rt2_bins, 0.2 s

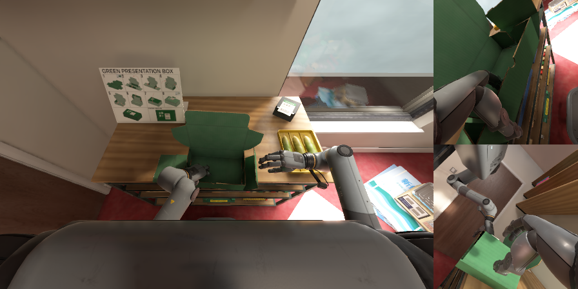R 349 -205 941, 5 72 -69, 6 69 72, 58, tips 17 9 123, 27 83 125, 6 84 125, -13 40 67. L 332 83 822, -2 9 -100, -73 68 8, 96, tips 18 8 122, 29 -106 123, 6 -107 124, -13 -40 67. Base. Head 0 58. Camera 116 -1 1491, 53 0 -85, 0 -100 0

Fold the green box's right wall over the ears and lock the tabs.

0 137 114 111 123 129 128 101 128 128 128 128 128 128 128 128 128 128 128 128 128 128 128 128 128 128 0 128 128 128 128 128 128 128 128 128 128 128 128 128 128 128 128 128
